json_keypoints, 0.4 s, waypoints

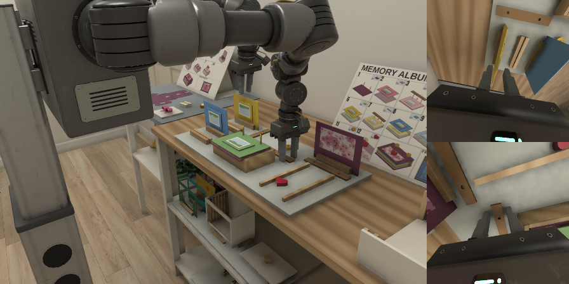R 569 -134 26, 0 0 -100, -100 5 0, 36. L 644 180 160, 3 15 -99, -100 0 -3, 24. Base. Camera -115 -812 512, 47 78 -41, 84 -54 -5
{"right": {"points": [568.4, -134.3, 145.9, 596.6, -135.7, 25.9, 540.7, -132.8, 25.8]}, "left": {"points": [640.5, 161.7, 278.7, 622.5, 179.6, 159.4, 666.3, 179.6, 160.8]}, "base": [0.0, 0.0, 0.000]}

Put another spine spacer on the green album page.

{"right": {"points": [568.5, -134.3, 144.6, 578.8, -134.8, 24.7, 558.8, -133.7, 24.6]}, "left": {"points": [640.4, 161.8, 278.8, 622.4, 179.7, 159.5, 666.3, 179.7, 160.9]}}
